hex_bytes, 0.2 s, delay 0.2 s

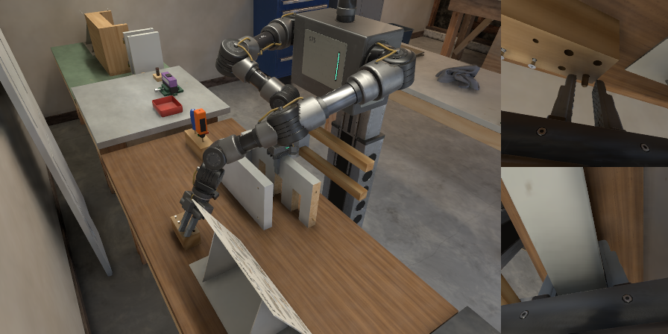R 111 797 1084, 0 100 0, -85 0 -52, 35. L -223 863 832, -43 82 -38, 66 0 -75, 22. Base. Camera 937, -1 59 81, 100 1 0

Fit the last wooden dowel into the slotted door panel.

800800800800800800C61800800800800800800FFF800800800
